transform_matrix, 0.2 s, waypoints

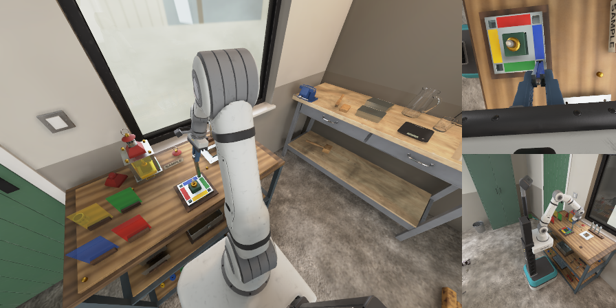R 514 -38 178, -2 26 -96, 100 5 -1, 15. Base. Camera -8 105 707, 60 -39 -70, -55 -83 0
matrix: -0.045 0.999 -0.018 0.514 0.964 0.049 0.262 -0.038 0.263 -0.006 -0.965 0.178; gripper: 0.015
base: 0.000 0.000 0.000

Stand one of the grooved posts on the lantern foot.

matrix: -0.054 0.998 -0.021 0.513 0.963 0.058 0.262 -0.038 0.263 -0.006 -0.965 0.174; gripper: 0.000
base: 0.000 0.000 -0.001
